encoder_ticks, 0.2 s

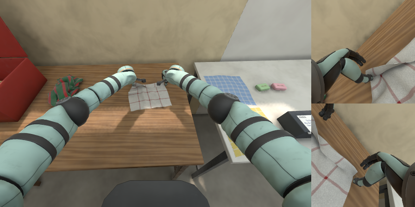R joints 75 11 -61 28 49 -37 47, 726 -56 835, 20 3 -98, 96 17 20, 39, tips 13 13 104, 18 65 105, 3 65 105. L joints 70 19 -57 39 36 -53 74, 727 143 834, 19 4 -98, -97 -15 -20, 40, tips 12 -13 104, 18 -65 105, 3 -65 105. Torso joints 255. Base. Head 0 46. Camera 133 0 1374, 61 0 -79, 0 -100 0
2897,2178,1353,2367,2611,1627,2580,39,13,13,104,18,65,105,3,65,105,2840,2269,1400,2495,2463,1444,2892,40,12,-13,104,18,-65,105,3,-65,105,255,0,0,2048,2048,2569

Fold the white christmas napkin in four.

2890,2221,1362,2462,2601,1566,2630,38,13,14,104,18,65,105,3,65,106,2837,2298,1416,2561,2480,1390,2902,39,12,-13,104,18,-65,105,3,-65,105,255,0,0,2048,2048,2569
